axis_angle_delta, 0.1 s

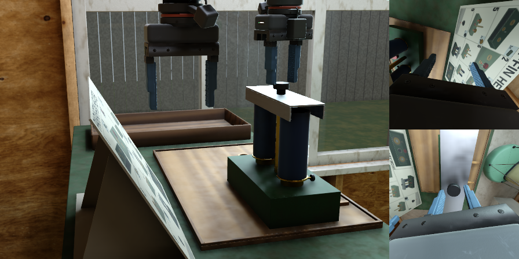R 698 303 268, 0 0 -100, -73 -68 0, 45. L 854 513 255, 0 0 -100, 91 42 1, 83. Camera 690 1215 388, 19 -95 -24, -98 -20 -1

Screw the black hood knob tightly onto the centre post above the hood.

right position: -0.6 -1.1 2.2; rotation: -0.34 -0.16 0.93 0.1
left position: 0.0 0.0 0.0
